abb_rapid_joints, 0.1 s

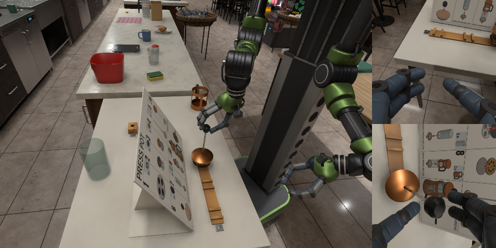R joints -42 20 82 4 -104 57, 528 100 190, 56 -14 -82, 79 -20 58, 37, tips 0 -27 145, 12 27 147, -12 27 147. L joints 63 -10 85 54 -110 -6, 377 370 91, 80 -19 -57, -24 -97 0, 24, tips 0 21 146, 12 -20 147, -12 -20 146. Torso joints 831. Base. Camera 885 546 642, -41 -67 -62, -88 48 5
T_ROB_R: MoveAbsJ [-41.7,19.8,81.7,4.3,-103.8,56.6], vmax, fine, tool0;
T_ROB_R: g_MoveTo 36.9;
T_ROB_R: Set_thumb [0.0,-27.4,145.1];
T_ROB_R: Set_index [11.5,26.6,146.5];
T_ROB_R: Set_middle [-11.5,26.5,146.6];
T_ROB_L: MoveAbsJ [62.7,-10.0,84.5,54.1,-110.0,-5.8], vmax, fine, tool0;
T_ROB_L: g_MoveTo 23.8;
T_ROB_L: Set_thumb [0.0,20.9,145.7];
T_ROB_L: Set_index [11.5,-20.0,146.6];
T_ROB_L: Set_middle [-11.5,-20.0,146.5];
Set_torso [831.2];
Set_base [0.0,0.0,0.0];

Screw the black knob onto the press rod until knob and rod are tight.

T_ROB_R: MoveAbsJ [-37.6,16.0,87.1,1.2,-108.0,16.4], vmax, fine, tool0;
T_ROB_R: g_MoveTo 37.4;
T_ROB_R: Set_thumb [0.0,-28.0,145.5];
T_ROB_R: Set_index [11.5,26.7,146.4];
T_ROB_R: Set_middle [-11.5,26.3,146.6];
T_ROB_L: MoveAbsJ [62.7,-9.9,84.4,54.1,-110.0,-5.7], vmax, fine, tool0;
T_ROB_L: g_MoveTo 23.9;
T_ROB_L: Set_thumb [0.0,21.0,145.6];
T_ROB_L: Set_index [11.5,-20.1,146.5];
T_ROB_L: Set_middle [-11.5,-20.1,146.4];
Set_base [0.0,0.1,0.0];
